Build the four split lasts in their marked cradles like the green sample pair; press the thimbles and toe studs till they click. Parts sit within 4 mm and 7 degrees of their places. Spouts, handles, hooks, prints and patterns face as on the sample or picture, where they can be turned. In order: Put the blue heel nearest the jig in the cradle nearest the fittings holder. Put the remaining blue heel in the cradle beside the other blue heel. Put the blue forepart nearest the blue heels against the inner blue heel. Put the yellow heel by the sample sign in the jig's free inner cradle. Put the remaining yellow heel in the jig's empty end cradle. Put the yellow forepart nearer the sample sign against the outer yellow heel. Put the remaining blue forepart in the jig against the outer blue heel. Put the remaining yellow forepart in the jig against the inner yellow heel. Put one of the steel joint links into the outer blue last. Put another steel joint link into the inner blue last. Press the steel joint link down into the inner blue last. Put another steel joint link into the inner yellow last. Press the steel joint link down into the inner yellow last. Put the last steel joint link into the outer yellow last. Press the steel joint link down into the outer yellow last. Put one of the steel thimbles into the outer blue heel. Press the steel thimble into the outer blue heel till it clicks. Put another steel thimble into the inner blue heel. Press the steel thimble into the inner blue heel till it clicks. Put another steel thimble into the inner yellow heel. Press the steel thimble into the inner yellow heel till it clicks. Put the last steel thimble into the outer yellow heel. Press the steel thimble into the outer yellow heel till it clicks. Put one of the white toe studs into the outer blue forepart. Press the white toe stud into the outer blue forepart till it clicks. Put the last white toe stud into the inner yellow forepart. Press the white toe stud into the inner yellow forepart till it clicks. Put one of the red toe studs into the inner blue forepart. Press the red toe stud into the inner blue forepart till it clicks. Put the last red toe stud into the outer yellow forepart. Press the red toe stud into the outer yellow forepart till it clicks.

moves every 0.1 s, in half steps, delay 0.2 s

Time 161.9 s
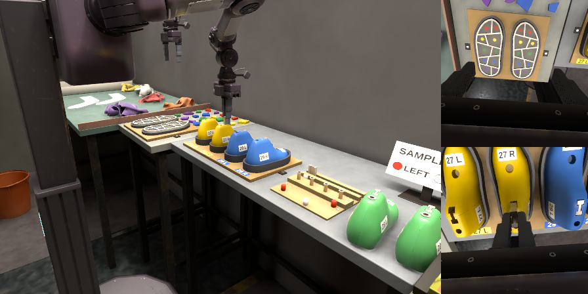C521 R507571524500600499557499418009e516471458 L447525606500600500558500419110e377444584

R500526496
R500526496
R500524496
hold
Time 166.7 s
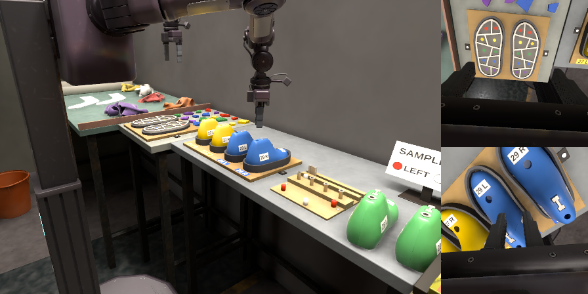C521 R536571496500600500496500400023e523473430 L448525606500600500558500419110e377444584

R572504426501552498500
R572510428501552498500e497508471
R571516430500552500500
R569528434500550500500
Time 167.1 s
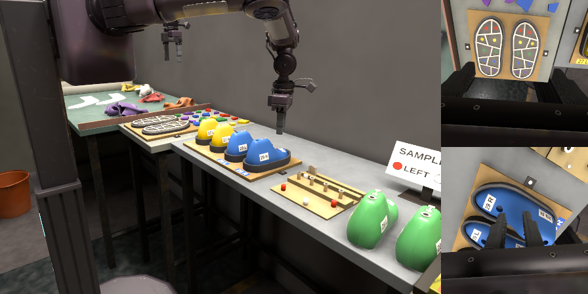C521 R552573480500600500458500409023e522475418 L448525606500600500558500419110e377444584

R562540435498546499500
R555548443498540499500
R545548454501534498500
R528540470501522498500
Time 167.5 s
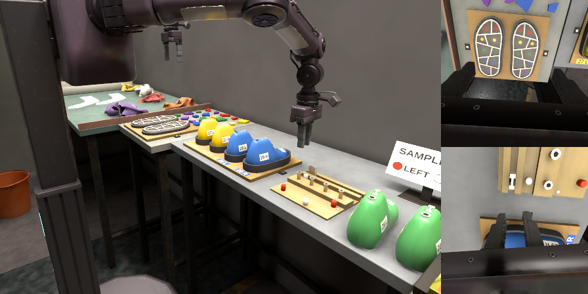C521 R567580466500600500428500431023e522479415 L448525605500600500558500419110e377444584

R511526483500510500500
R502512494
hold
hold
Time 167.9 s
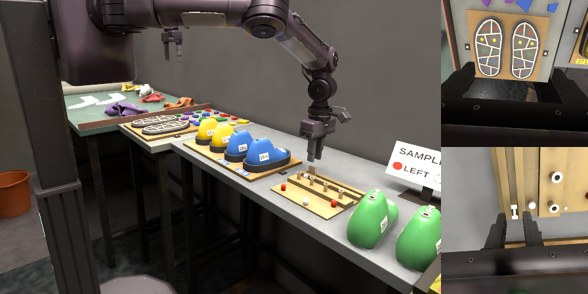C521 R573588460500600500419500442023e522485416 L448525605500600500558500418110e377444584

hold
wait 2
R496498500
hold
hold
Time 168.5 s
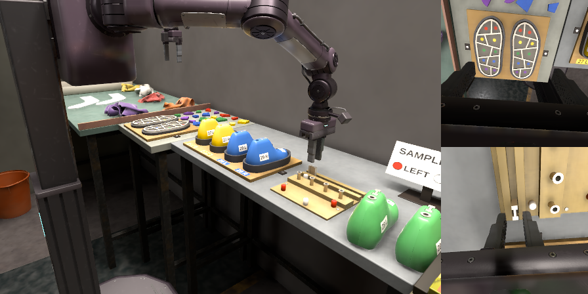C521 R573588460500600500419500441023e522485416 L448525605500600500558500419110e377444584

hold
R496504498
R496512500
R496520500
R496524498501502498500
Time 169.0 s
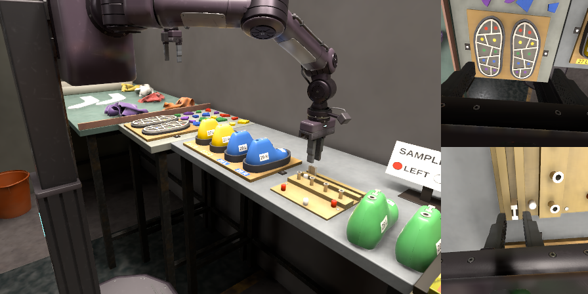C521 R573589461500600500419500441023e522485416 L448525605500600500558500419110e377444584

R498520499
R498514499
hold
R496500498
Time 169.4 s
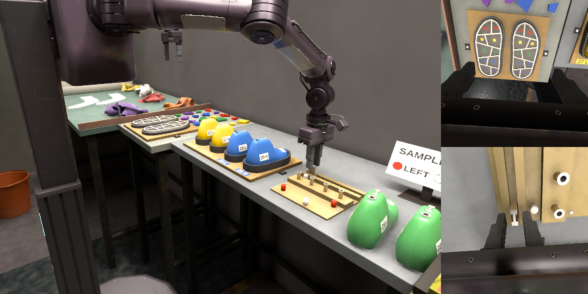C521 R573594461500600500418501442023e522488417 L448525605500600500558500419110e377444584

R496498498500500500477
hold
hold
R499498497
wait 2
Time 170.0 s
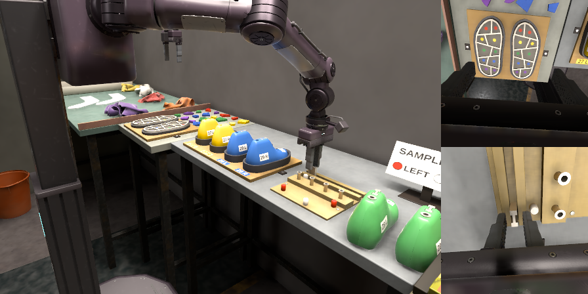C521 R573594461500600500418500442023e522488418 L448525605500600500558500419110e377444584

hold
hold
R498486499
R495470502500498500500
R487448510500494500500e499468497
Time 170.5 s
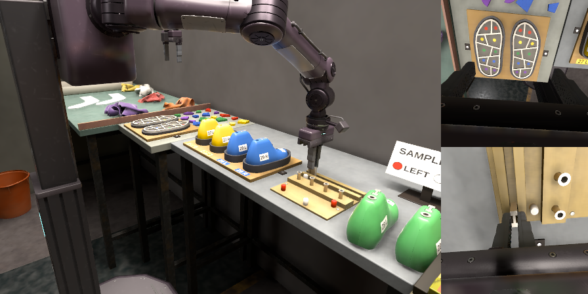C521 R573594461500600500418500442009e522488418 L448525605500600500558500419110e377444584

R474434520500488500500
R458432539498478499500
R442442556498468499500
R434452568500464500500
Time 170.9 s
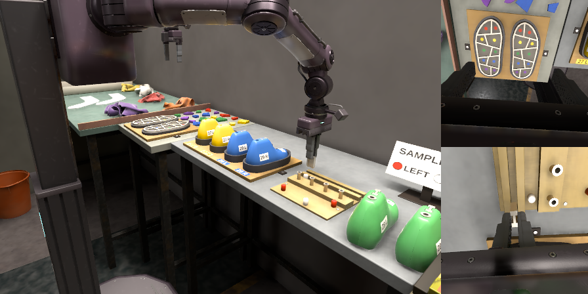C521 R570585463501600500421501438009e522482415 L448525605500600500558500418110e377444584

R432462569499462502500
R432466569499462502500
R432464569500462500500
R431464566500460500500e501476544
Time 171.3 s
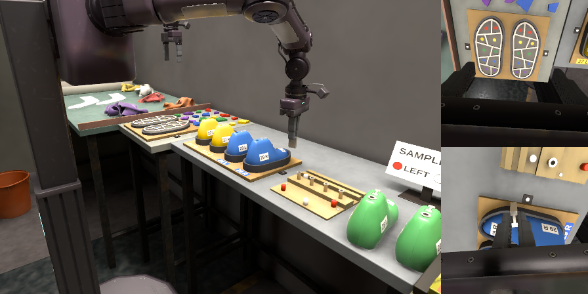C521 R557574477501600500440500420009e522477417 L448525606500600500558500419110e377444584

R430464568502460501500
R429464570501462503500e497470559
R432466569499462502500e492462564
R432470569500460500500e490472570
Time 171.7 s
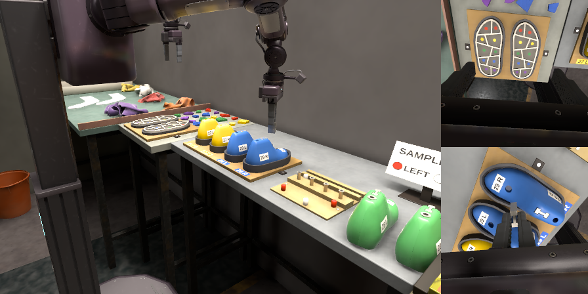C521 R542566492501600500467500406009e523472425 L448525606500600500558500419110e377444584

R429476570500460500500e488482569
R428486572500460500500e486488570
R428496572502460501500
R429506570502460501500
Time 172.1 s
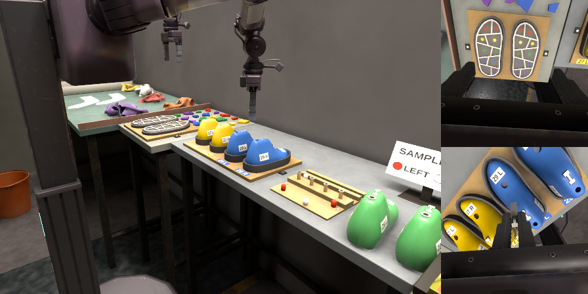C521 R527560508500600500496500400009e521465438 L448525606500600500558500419110e377444584

R429512570500460500500
R429514570500460500500
R429516570502460501500
R435514566502462501500
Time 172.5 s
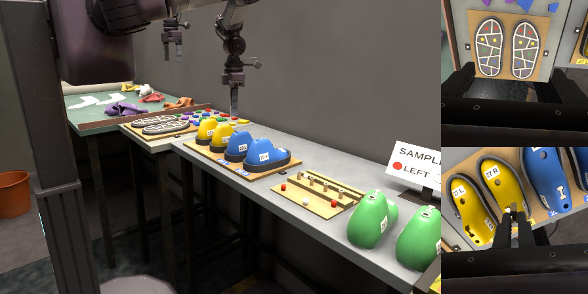C521 R512561524500600500527500404009e516465455 L447525606500600500558500419110e377444584

R444512556500466500500e457504566
R458508537500476500500
R475504522503486499500
R491500507
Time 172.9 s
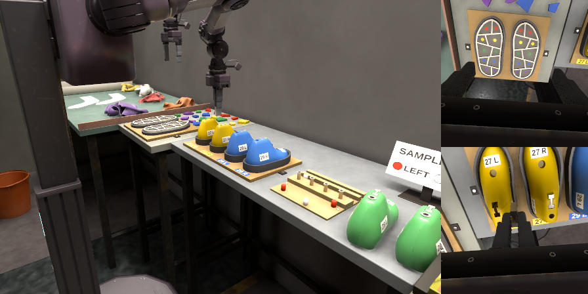C521 R498565540500600499553500415009e507467471 L447525606500600500558500419110e377444584

hold
R500498496
hold
hold
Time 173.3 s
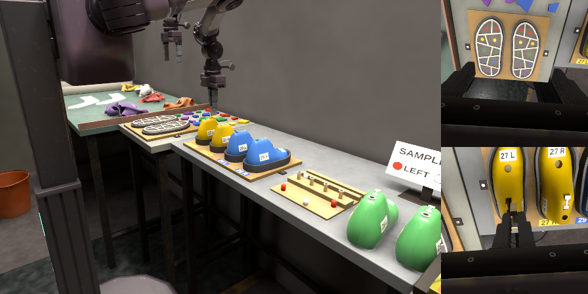C521 R494565543500600500558500419009e505467474 L447525606500600500558500418110e377444584

hold
hold
R500500494
hold
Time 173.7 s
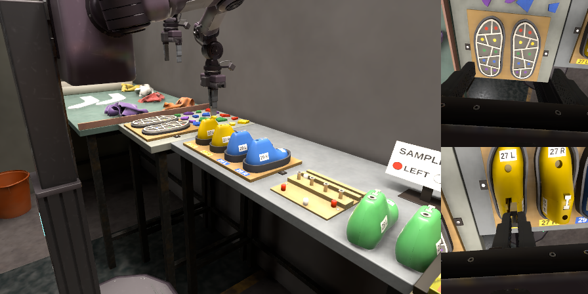C521 R494565543500600501558500419009e505467474 L447525606500600500558500419110e377444584

hold
hold
R499498497
R498498499
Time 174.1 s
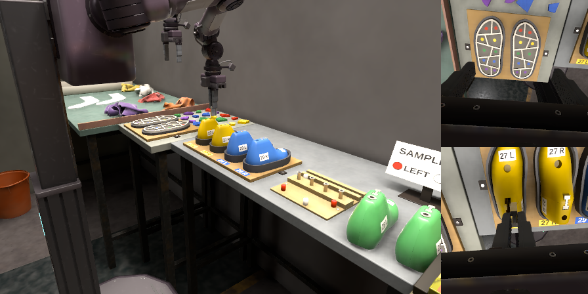C521 R494565543500600501558500419009e505467474 L448525606500600500558500419110e377444584

R496500500500498500500
R493500501
R494502504497498501500
R494502504497498501500
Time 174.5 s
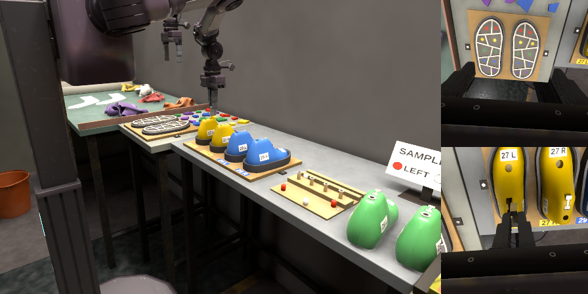C521 R494566543500600500559500419009e505467474 L447525606500600500558500419110e377444584

R493504501500498500500
R496506500500498500500
R499508497
R500510496
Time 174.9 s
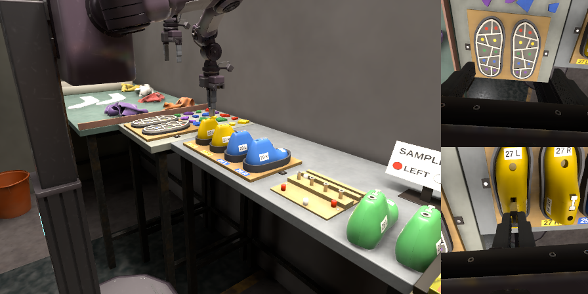C521 R493567545500600499560499420009e503468476 L447525606500600500558500419110e377444584

R499510497
R499510497
R499510497
R499514497
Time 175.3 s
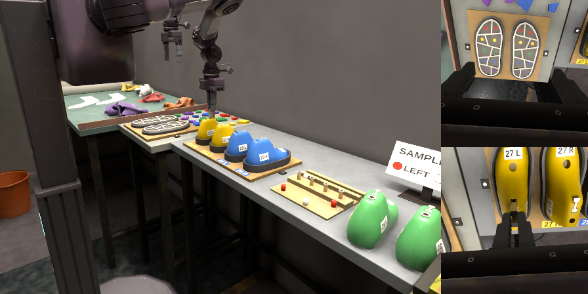C521 R493569545500600499560499420009e503470477 L447525606500600500558500418110e377444584

R499518497
R499520497
R499522497
R499524497
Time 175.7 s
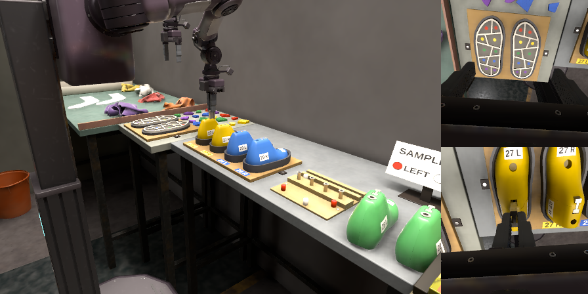C521 R493570545500600499560499420009e502470478 L447525606500600500558500419110e377444584

R500524496
R500522496
R500524496
R499524497
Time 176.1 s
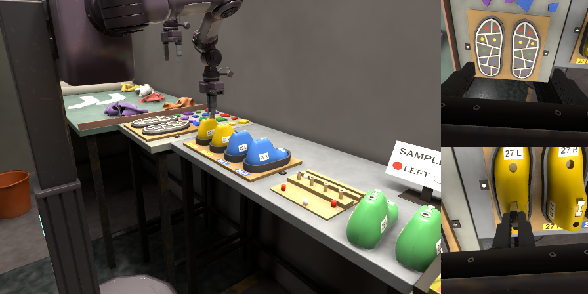C521 R493572545500600499560499420009e502472478 L447525606500600500558500419110e377444584

R499522497
hold
R500514496
hold
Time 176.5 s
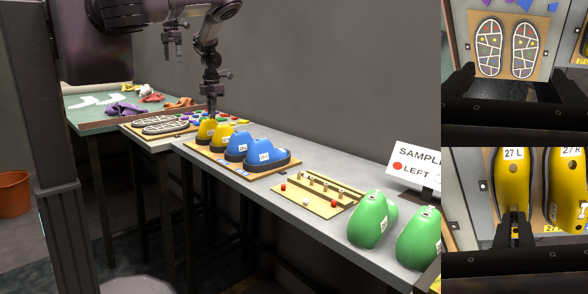C521 R493574545500600499560499420009e502473479 L447525606500600500558500419110e377444584

hold
hold
R501498498
hold
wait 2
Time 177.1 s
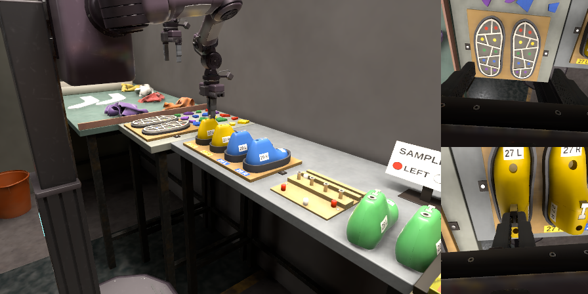C521 R493574545500600499560499420009e502473478 L447525606500600500558500419110e377444584

R498498495
R500498496500500500500
hold
hold
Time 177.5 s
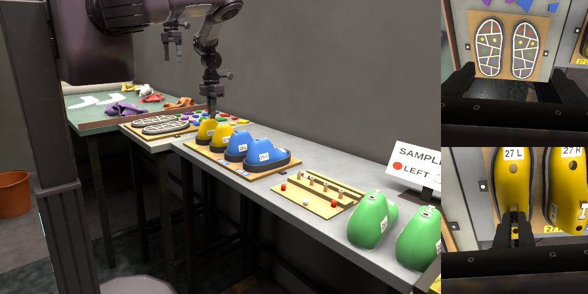C521 R493574545500600499560499420009e503473478 L447525606500600500558500418110e377444584

hold
R499498497500500500510
hold
hold
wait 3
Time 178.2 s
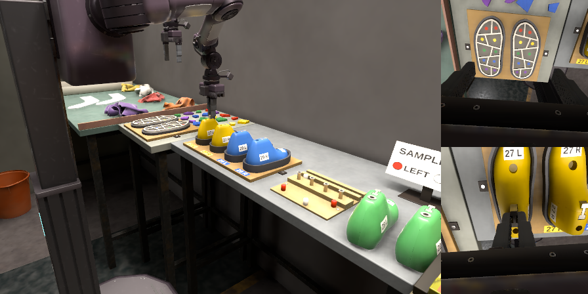C521 R493574545500600499560499420011e502473478 L447525606500600500558500418110e377444584

R498498495
R498494495
R500488494503500499500
R507486490
R510488482
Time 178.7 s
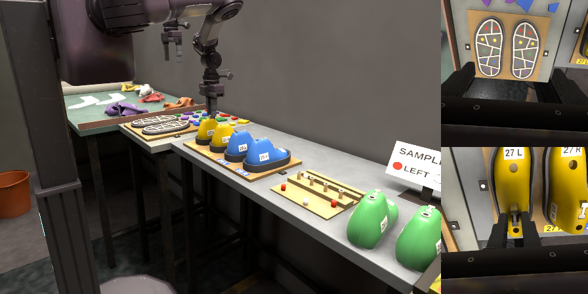C521 R492574545500600499560499420019e502473478 L447525606500600500558500419110e377444584

R510498482
R507512488
R503522493
R500526496
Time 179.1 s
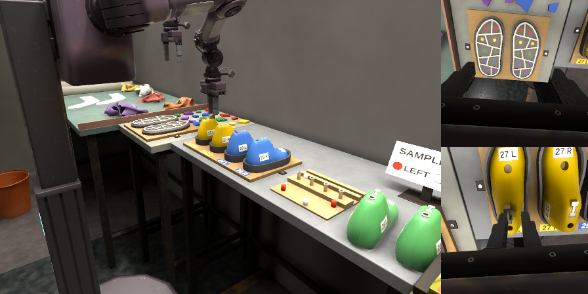C521 R494572543500600500560500420019e505471475 L447525606500600500558500419110e377444584

R500534496
R502536496
hold
hold
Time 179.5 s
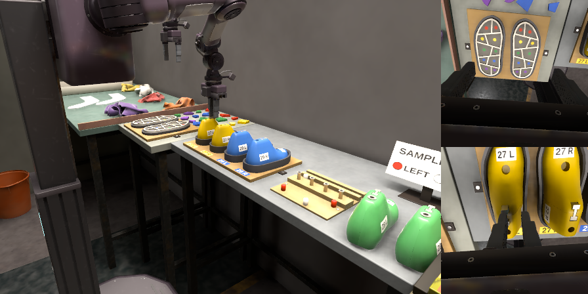C521 R495575542500600500560500420019e505474475 L447525605500600500558500419110e377444584

R502504496
R503494493
R510484482
R517478470
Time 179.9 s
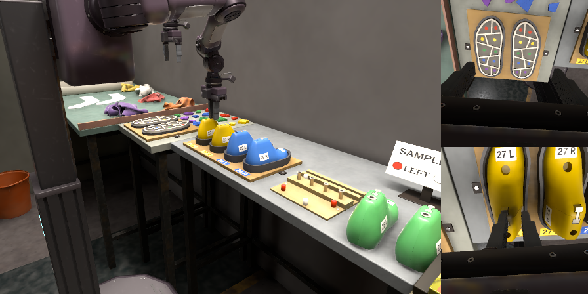C521 R495577542499600500561500420019e505474476 L447525606500600500558500419110e377444584

R532480446
R546484428502502501509
R557488418
R560490415500500500500e532480429
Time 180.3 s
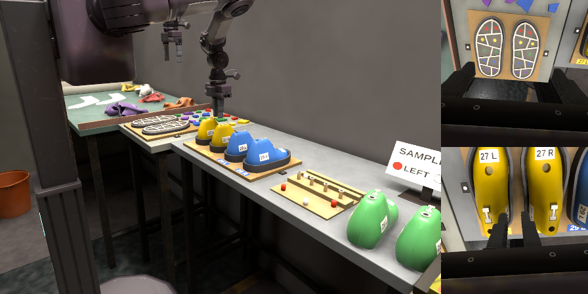C521 R500573534500600500560500420019e509471469 L447525606500600500558500418110e377444584

R558492414
R558494414
R558498414
R558500414
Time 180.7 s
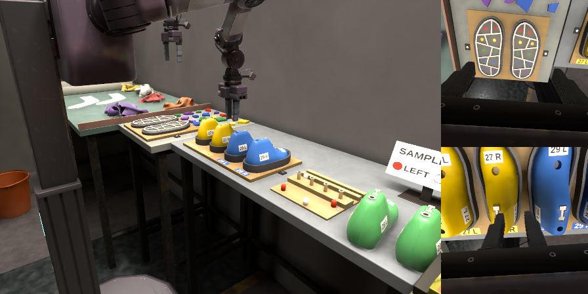C521 R514571516500600500560500420028e517467452 L448525606500600500558500418110e377444584

R558502414
R559502412e505494432
R559502412500502500500e503504432
R558502414e502518429
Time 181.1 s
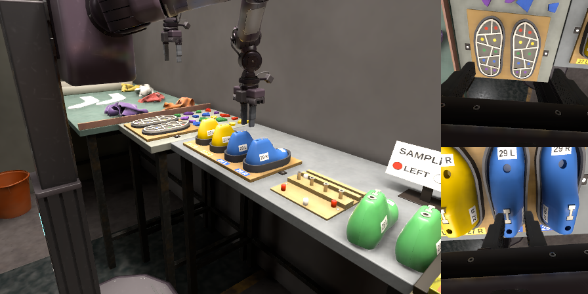C521 R527571498500600500560500420028e521466434 L447525606500600500558500419110e377444584

R558502414e499526430
R560502415e496526433
R558502414
R558504414
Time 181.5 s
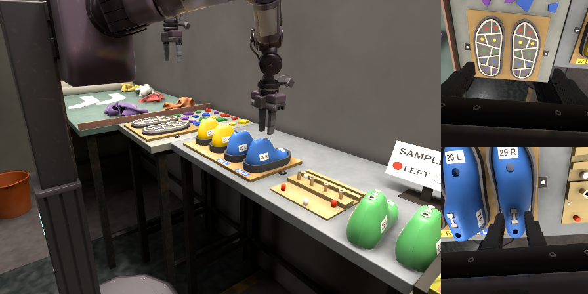C521 R540572479499600501559501420028e521468417 L448525606500600500558500419110e377445584

R558502414e489518454
R557502416498502499500e490522461
R557506416e491514470
R559510416
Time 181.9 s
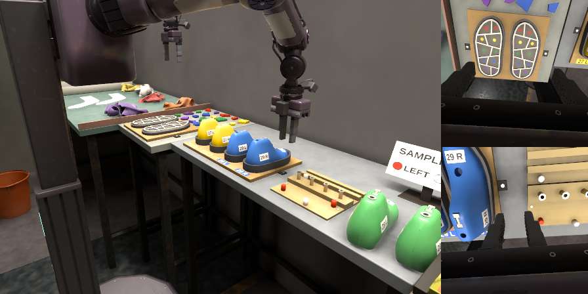C521 R553573460499600500559501419028e519472403 L448525605500600500558500419110e377444584

R558518418
R554524419e499522493
R553532420e502530496
R552536422e506532507
